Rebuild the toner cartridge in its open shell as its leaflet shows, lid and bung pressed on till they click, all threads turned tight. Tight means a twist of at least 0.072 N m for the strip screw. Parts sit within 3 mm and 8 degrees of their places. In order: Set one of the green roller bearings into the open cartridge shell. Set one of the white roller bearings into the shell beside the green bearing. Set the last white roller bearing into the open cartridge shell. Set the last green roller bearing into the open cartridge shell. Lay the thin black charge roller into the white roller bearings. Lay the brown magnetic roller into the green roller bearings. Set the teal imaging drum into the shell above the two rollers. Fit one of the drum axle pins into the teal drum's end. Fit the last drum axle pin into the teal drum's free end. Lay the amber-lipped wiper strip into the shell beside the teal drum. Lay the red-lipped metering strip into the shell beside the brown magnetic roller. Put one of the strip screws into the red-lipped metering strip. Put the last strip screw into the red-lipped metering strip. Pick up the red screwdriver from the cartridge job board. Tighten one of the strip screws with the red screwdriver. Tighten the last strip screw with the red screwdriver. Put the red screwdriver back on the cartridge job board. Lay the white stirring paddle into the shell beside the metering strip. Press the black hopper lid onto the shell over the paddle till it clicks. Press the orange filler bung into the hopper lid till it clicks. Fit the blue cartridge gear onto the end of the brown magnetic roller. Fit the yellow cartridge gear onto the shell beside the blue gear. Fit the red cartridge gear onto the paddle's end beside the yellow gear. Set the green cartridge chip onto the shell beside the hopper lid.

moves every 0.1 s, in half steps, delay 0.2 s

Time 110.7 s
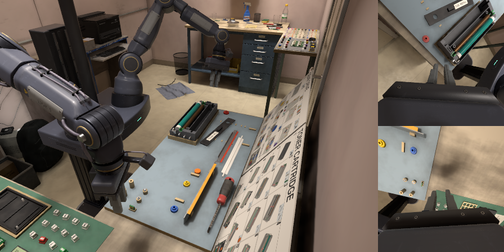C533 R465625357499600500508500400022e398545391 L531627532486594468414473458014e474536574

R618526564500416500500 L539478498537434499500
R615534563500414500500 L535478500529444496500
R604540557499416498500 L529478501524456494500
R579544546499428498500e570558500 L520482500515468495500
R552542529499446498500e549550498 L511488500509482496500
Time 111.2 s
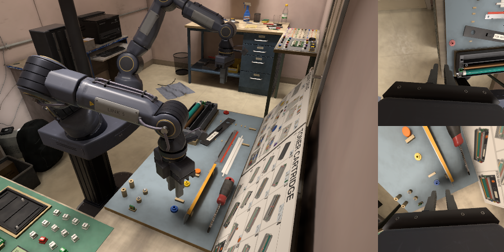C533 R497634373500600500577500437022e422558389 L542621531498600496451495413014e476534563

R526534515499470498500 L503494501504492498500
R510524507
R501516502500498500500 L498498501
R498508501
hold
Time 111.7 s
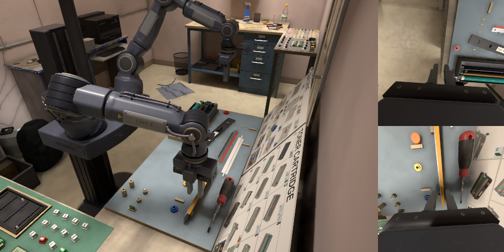C533 R505643377500600499591500459022e429566389 L544619531500600500459500409014e476533561

hold
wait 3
R497500497
hold
hold
hold
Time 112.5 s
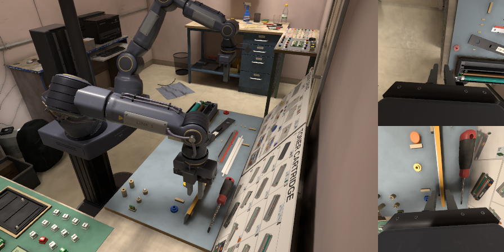C533 R505643377500600499591500459022e429566388 L544620531499600500459500409014e477534561

R500510500
R501520497502502499500
R501524497
R499518498
R498510501
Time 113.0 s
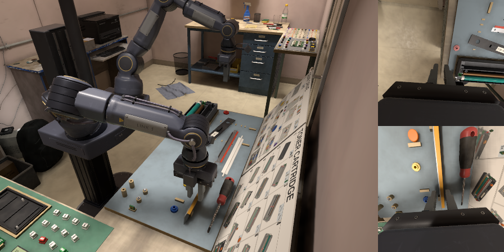C533 R505646376500600500591500458022e430568388 L544620531499600500459500409014e477534561

hold
hold
R498498501500500500478
hold
hold
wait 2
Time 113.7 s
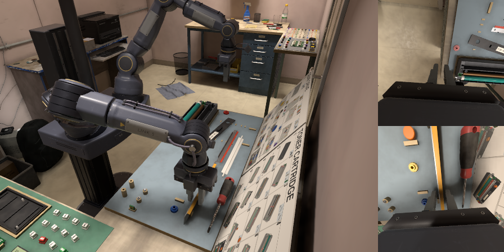C533 R505648376500600500591500458018e430569388 L544620531499600500459500409014e477534561

R498498501
hold
hold
R498492501
R498482501
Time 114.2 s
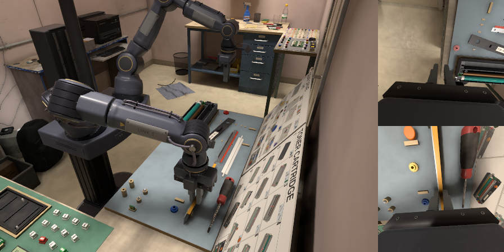C533 R505648376500600500591500458010e430569388 L544620531499600500459500409014e477534561

R499462503
R498442510
R492432547
R484436588
R479448616498500501500e483448525
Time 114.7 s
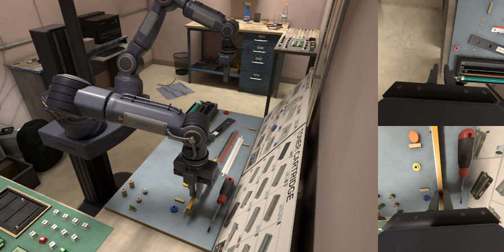C533 R505639378500600500591500458010e428562390 L544620531499600500459500409014e477534561

R477460630
R477470637
R475478638
R476484639500500500500
R477486637e521480537
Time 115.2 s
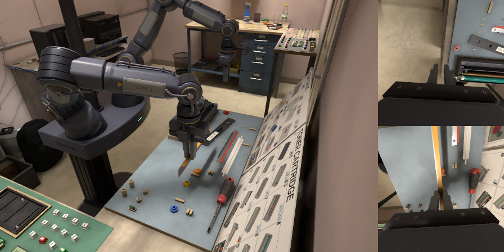C533 R500628411500600499591499458010e425549399 L544620531499600500459500409014e477534561

R476490639
R477496637501500502500
R476500639 L498498501
R478504634498500501500
R477512630
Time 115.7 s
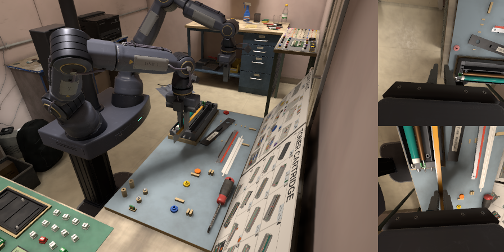C533 R494626452499600498591500458010e432544411 L544620531499600500459500409014e477534561

R478518619e548510555
R483524591
R490526561
R493524534
R495520513
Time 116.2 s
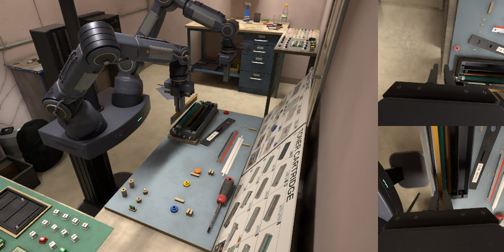C533 R490631479499600497591500458010e444546424 L544620532499600500459500409014e477534561

R496512502
R497506499
hold
hold
hold
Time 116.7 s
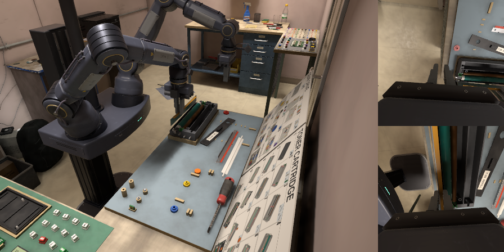C533 R490635481499600497591500458010e445547426 L544620532499600500459500409014e477534561

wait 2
R498502496500498500500
R499506494
R499506494
R498504496499500498500
R497504499
R496502500
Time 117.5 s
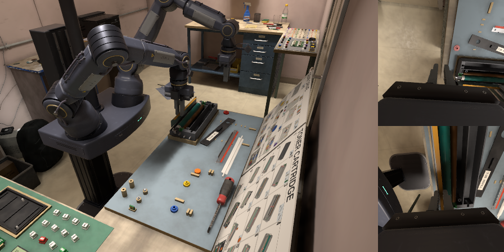C533 R490636480499600497591500459010e446547425 L544620532499600500459500409014e477534561

hold
R497500499
R497502499
R498502501
R498504501
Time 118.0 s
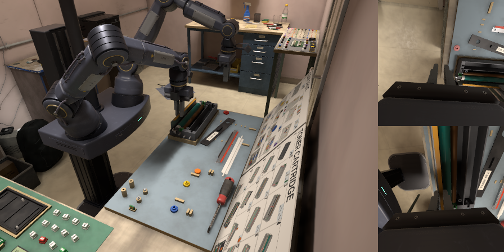C533 R490637480500600496591499459010e446547425 L544620532499600500459500409014e477534561

R499504503
R499504503
R498502501
R497502499502500499500
hold
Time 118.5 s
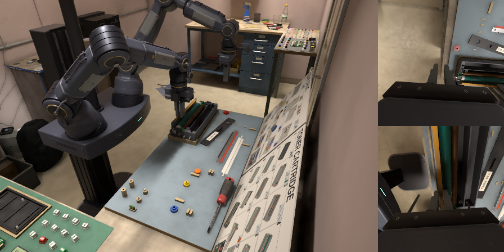C533 R490638481499600496591499459010e447548426 L544620532499600500459500409014e477534561

hold
hold
R497500499
R497502499502500499500
R497504499504500498500
R497504499504500498500
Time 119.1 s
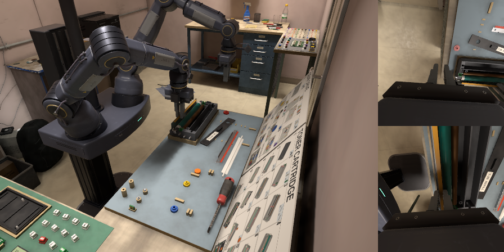C533 R490639481500600497591499459010e447548426 L544620532499600500459500409014e477534561

R497502497504500498500
R497502499
hold
hold
hold
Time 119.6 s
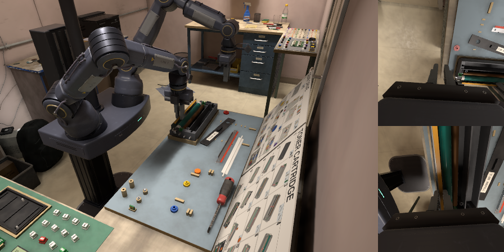C533 R490640481501600500591499459010e446549424 L544620532499600500459500409014e477534561

R497498499500500500510
R497498499500500500505
R498498501
hold
hold
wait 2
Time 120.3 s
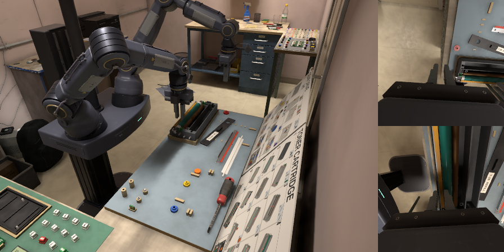C533 R490640481500600500591499459015e447549425 L544620532499600500459500409014e477534561

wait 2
R499494498
R501488497500504500500
R515480494502528499500
R528476490502556499500
R541478484500578500500e503496512
R547486484500590500500e509502516
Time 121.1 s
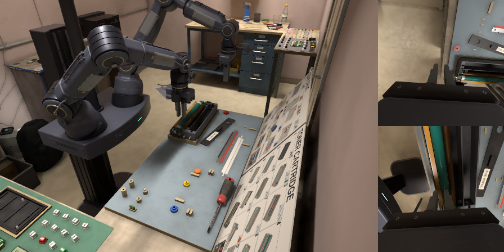C533 R494636480501600500580500440015e445547425 L544620532499600500459500409014e477534561

R554492483502594499500
R557494480502596499500
R557496480502596499500
R557498480502596499500
R559500481502598499500
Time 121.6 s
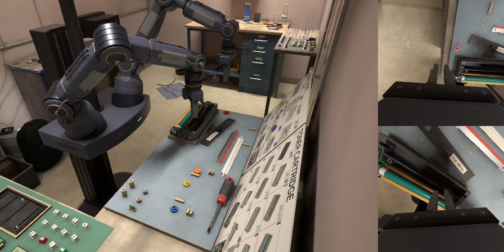C533 R508634475501600501507501400015e448548431 L544620532499600500459500409014e477534561

R558504479502598499500e527524525
R557506480501596502500e528530525
R557508480501596502500e529532527
R557510481502596499500e530534528
R555514480502596499500e530540528
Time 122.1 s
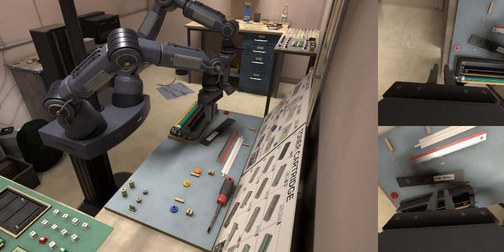C533 R525636469500600501425501434015e455554438 L544619532500600500459500409014e477533561

R550518480503594501500e530546528
R548520481501596502500e532552528
R541524484500592500500
R534528487500582500500
R518526492502552499500
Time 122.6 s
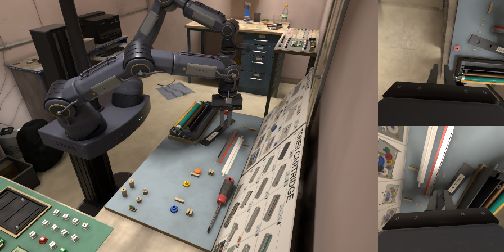C533 R539641464501600502401500516015e463566446 L544619532499600500459500409014e476533561

R507522497502522499500
R499512498
R497508499
hold
hold
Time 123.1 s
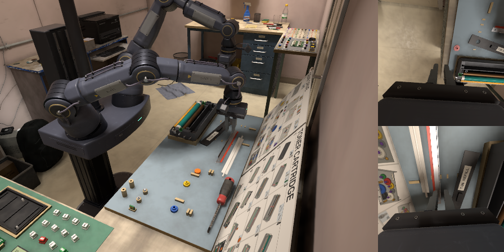C533 R542646464501600503408500539015e465570447 L544620532499600500459500409014e477533561

hold
R499504498500502500500
R501510497
R501518497499504498500
R499520498
R497516497
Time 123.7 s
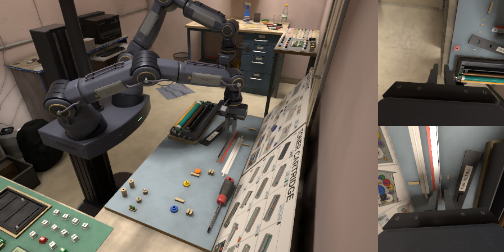C533 R542648463501600503408500540015e466572447 L544620532499600500459500409014e477534561

R497510497
hold
hold
R497498499500500500485
hold
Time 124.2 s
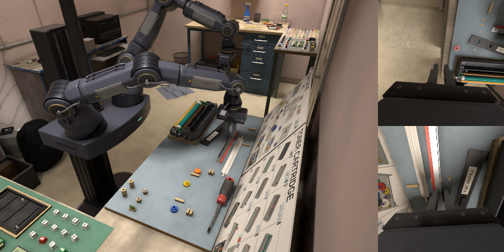C533 R542652463502600502409500541015e466573447 L544620532499600500459500409014e477534561

hold
hold
hold
hold
hold
hold
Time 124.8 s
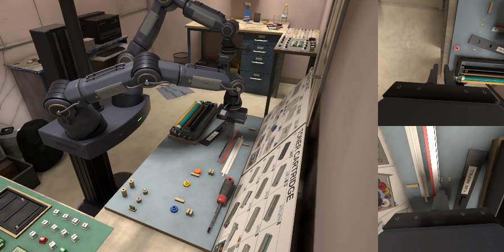C533 R542652463502600502409500541000e466573447 L544620532499600500459500409014e477534561

R497500499500500500518
hold
hold
hold
hold
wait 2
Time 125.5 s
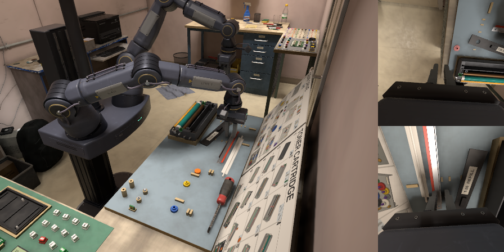C533 R542652463501600502409500541018e467573447 L544620532499600500459500409014e477534561

hold
R499498498495502493495
R499500498492502486500
R497500499487500480500
R499500498486500478500
R497502499490500482500
R497502499496500491500
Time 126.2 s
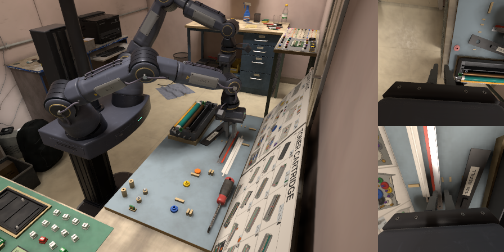C533 R543652463512599495410513541013e463565449 L544620532499600500459500409014e477533561

R497502499498500496500
hold
hold
R497496499500500500487
hold
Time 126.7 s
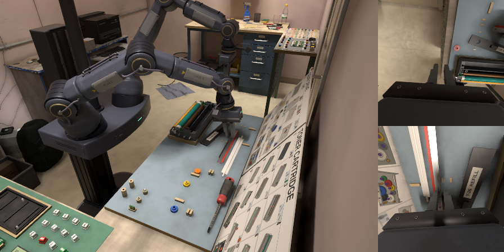C533 R543653463518598491411520541013e462563450 L544620532499600500459500409014e477534561

hold
hold
hold
hold
R497494499
R497486499
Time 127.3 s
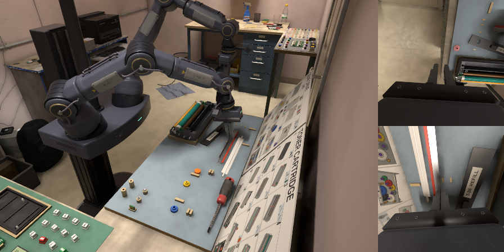C533 R543653463518598491411520541001e462563450 L544620532499600500459500409014e477534561

R492466501500496500500
R484448503496486502500
R473438508492454506500
R465438511490424511500
R460444509489410514500e479474468
